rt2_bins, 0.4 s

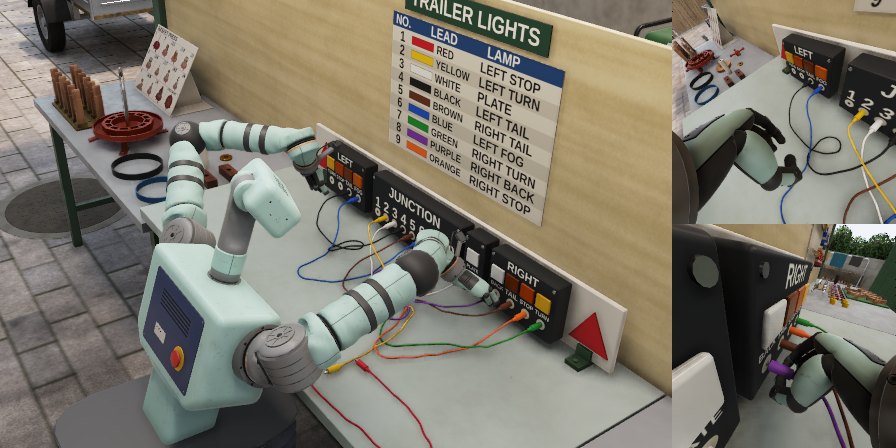R 737 -133 846, 57 -2 -82, 0 -100 3, 0, tips 14 29 90, 16 47 91, 6 38 52. L 547 313 992, 33 -30 -90, -17 -95 26, 10, tips 14 -23 91, 15 -56 91, 5 -36 62. Base. Camera -381 -1189 1918, 47 73 -50, 84 -54 0

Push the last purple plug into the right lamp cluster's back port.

0 134 128 128 128 128 128 255 127 128 127 128 128 128 128 128 128 128 128 128 128 128 128 222 128 128 128 128 128 128 128 128 128 128 128 128
